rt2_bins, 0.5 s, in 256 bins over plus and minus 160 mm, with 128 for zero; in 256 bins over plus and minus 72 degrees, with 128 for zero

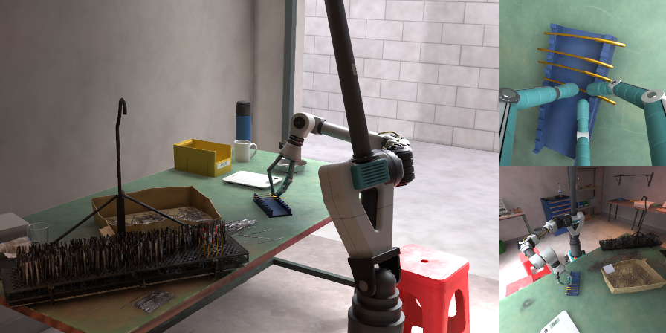R 711 -279 51, 18 27 -95, -66 -68 -32, 12, tips 0 -13 199, 11 6 199, -11 6 199. Base. Camera -1055 1460 843, 71 -65 -27, -67 -74 1

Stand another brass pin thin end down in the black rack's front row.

0 119 113 127 154 101 147 237 128 128 128 128 128 128 128 128 128 128 128 128
